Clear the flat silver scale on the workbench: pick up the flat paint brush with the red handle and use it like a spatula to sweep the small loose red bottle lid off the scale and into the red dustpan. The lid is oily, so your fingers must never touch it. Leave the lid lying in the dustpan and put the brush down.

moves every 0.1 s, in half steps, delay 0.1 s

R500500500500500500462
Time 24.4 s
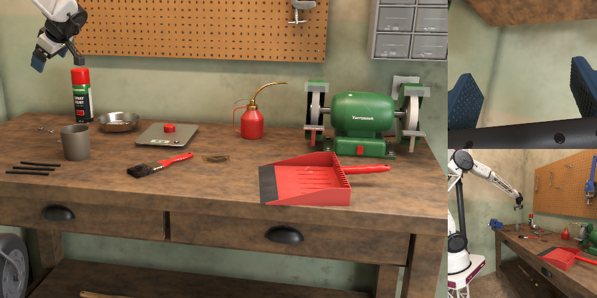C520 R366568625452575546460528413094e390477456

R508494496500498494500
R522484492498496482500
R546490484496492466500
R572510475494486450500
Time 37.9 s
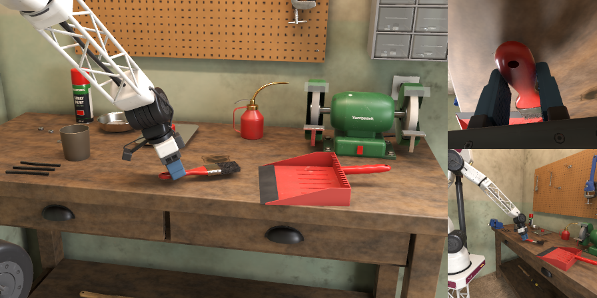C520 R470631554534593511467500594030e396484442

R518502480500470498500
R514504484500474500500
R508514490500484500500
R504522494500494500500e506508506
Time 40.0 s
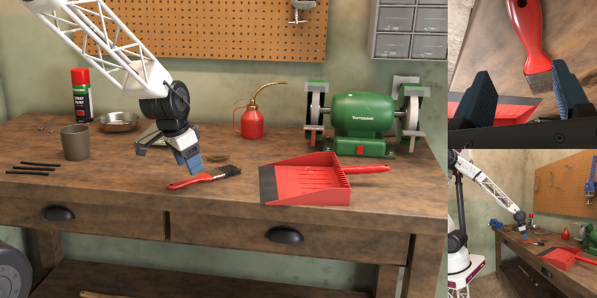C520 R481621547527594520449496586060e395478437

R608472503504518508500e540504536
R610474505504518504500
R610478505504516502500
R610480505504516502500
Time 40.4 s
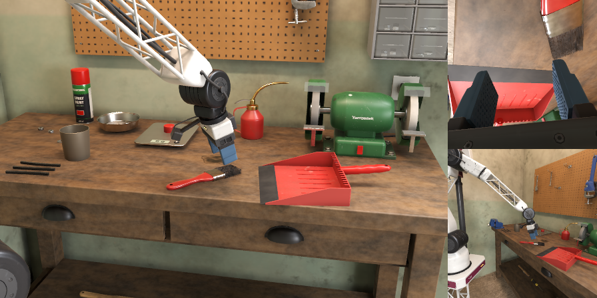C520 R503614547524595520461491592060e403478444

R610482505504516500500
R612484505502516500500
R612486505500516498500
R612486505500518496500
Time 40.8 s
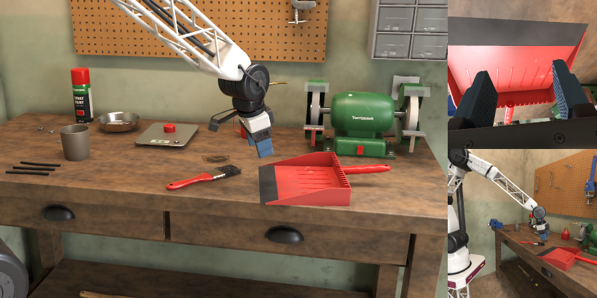C520 R527610549524595519472488595060e415479452

R612488505498518496500
R612490505496518496500
R612494505496518496500
R612496505494518496500
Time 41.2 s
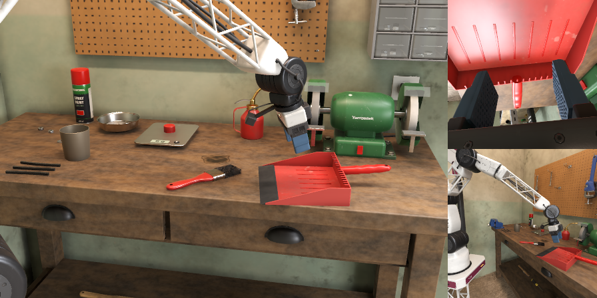C520 R551608550528595515484490598060e429482460

R612502503490518496500
R606510503490518494500
R594518501490518494500
R572528501492514496500
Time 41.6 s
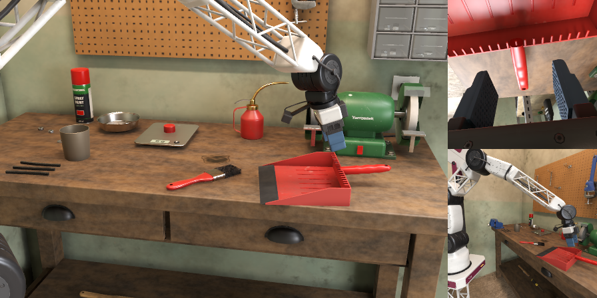C520 R574608550532595505497495600060e445487469

R546538502
R522534502498502498500
R508518500
hold
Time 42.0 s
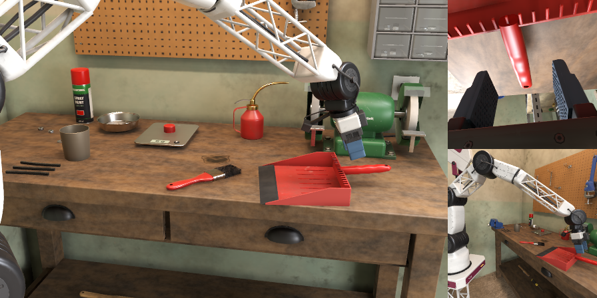C520 R585615551533594500503499600060e454493474

hold
hold
R512518496
R526536492498500498500
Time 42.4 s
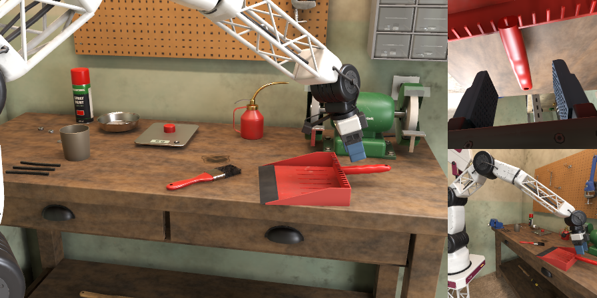C520 R586615550534594500503499600060e455493474

R528552492
R524552496
R520548498e524530510
R514534498
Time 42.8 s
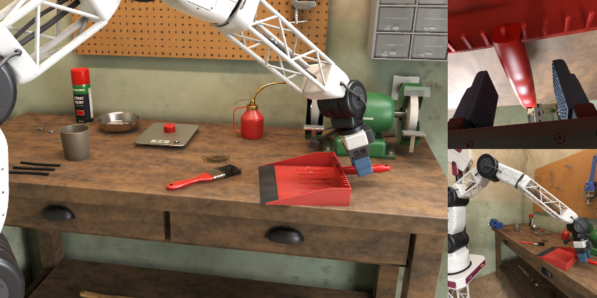C520 R591626549534594499503500600060e461498477

R506518498
R502506500
hold
hold
R500500500500500500460
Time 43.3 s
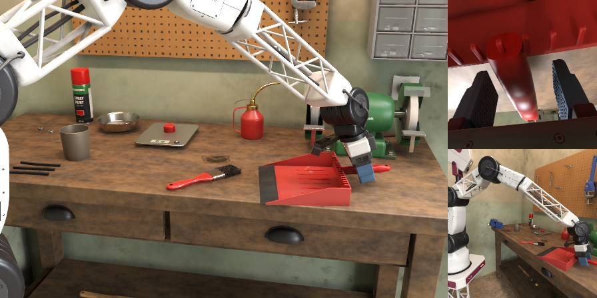C520 R592629549535594499504500600060e463501478

R500500500500500500460
R500500500500500500460
R500500500500500500460
R500500500500500500463
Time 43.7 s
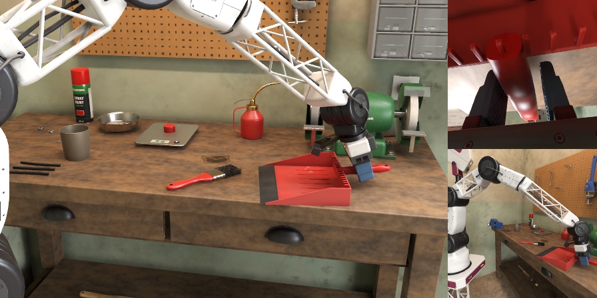C520 R592629549535594499504500600030e463501478

hold
hold
hold
hold
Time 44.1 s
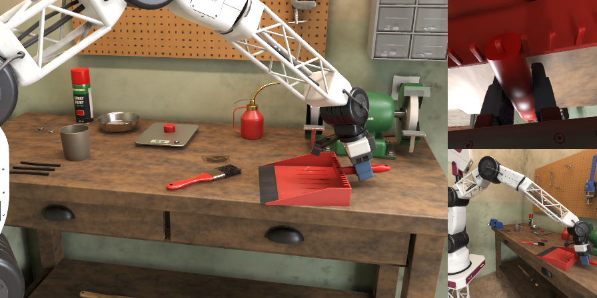C520 R592629549535594499504500600022e463501478

hold
R500496500
R500478500
R494456498500504502500
R466442492500516502500
R432442483500530502500
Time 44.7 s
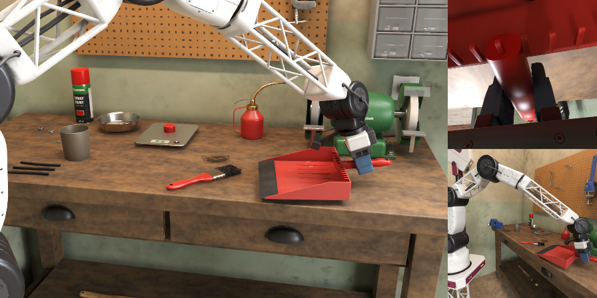C520 R591624549535594498506500600022e461499477

R402456479500540502500
R386468477500542504500
R376480481498542504500
R374484483498542504500
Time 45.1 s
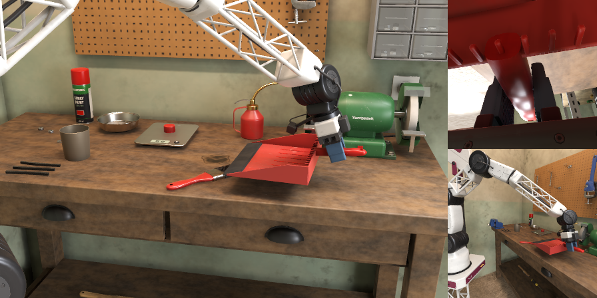C520 R571615544534594488534499594022e446491471

R372488485500540504500
R372490487500538504500
R372494491500538504500
R370494493500538504500e434488469
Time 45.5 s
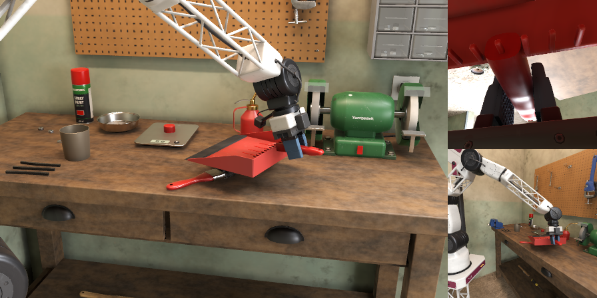C520 R544613541529593479560500580022e430485465

R370496495500536504500
R372496497500534502500
R372498499502534502500
R370498503502536504500
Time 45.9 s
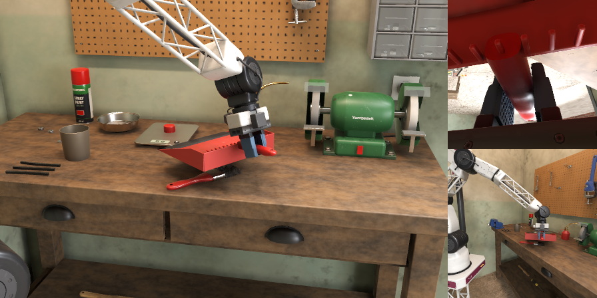C520 R517612540523593472579499561022e417482458

R370500505502534504500
R370500505502534504500
R372502507502534504500
R372504511500534504500
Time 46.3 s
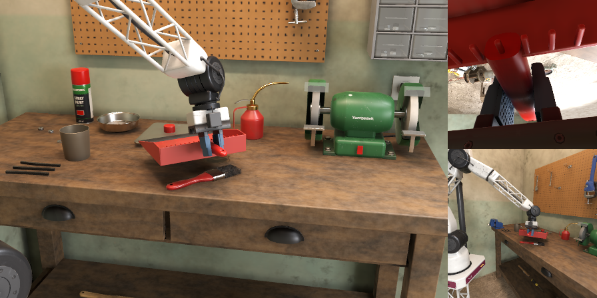C520 R490612540515594468592499539022e406480452

R370504513500534502500e466500474
R370504515502534502500e468502472
R372508517504534504500
R374512519502534504500
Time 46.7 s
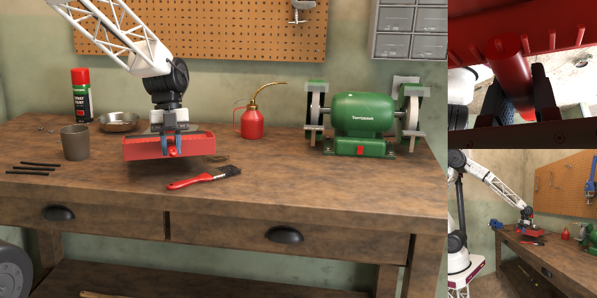C520 R463613543506593465599499515022e399480446

R378512521502534502500
R386516521502532502500
R404520519502530502500
R422524517502526502500
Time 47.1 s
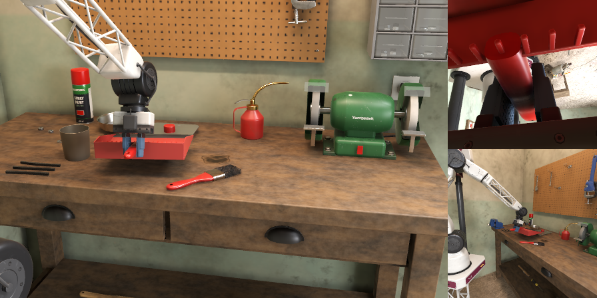C520 R439616547498593464600499491022e396479444

R448528512504516502500
R472528508
R488520504502502502500
hold
